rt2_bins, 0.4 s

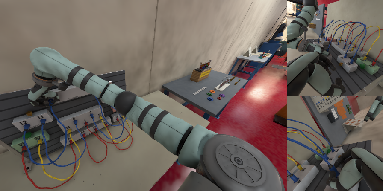R 590 57 353, 30 -17 -94, 5 99 -16, 2, tips 15 28 90, 16 47 92, 5 37 53. L 543 247 425, 57 14 -81, 0 99 17, 12, tips 14 -22 91, 14 -57 92, 6 -36 62. Base. Head -38 31. Camera 107 -53 637, 64 -52 -57, -61 -79 5

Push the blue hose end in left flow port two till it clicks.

0 133 127 128 128 129 128 254 128 130 127 128 127 127 128 128 128 128 128 128 128 128 128 216 128 128 128 128 128 128 128 128 128 128 128 128 128 128
